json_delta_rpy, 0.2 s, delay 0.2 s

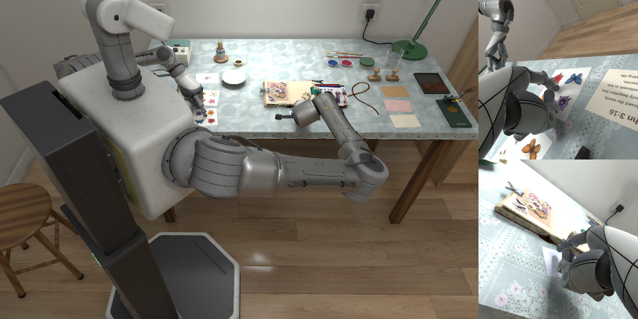R 677 -22 756, 19 13 -97, 81 54 23, 0, tips 27 86 102, 31 119 131, 6 43 70, -11 40 63. L 447 336 750, 3 -14 -99, -18 97 -14, 0, tips 27 -86 102, 31 -120 130, 6 -44 70, -10 -41 64. Camera -190 -584 1666, 46 48 -75, 71 -70 0

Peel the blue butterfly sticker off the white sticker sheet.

{"right": {"position": {"x": -2.0, "y": -1.6, "z": -3.2}}, "left": {"position": {"x": -3.3, "y": -3.8, "z": -0.3}}}
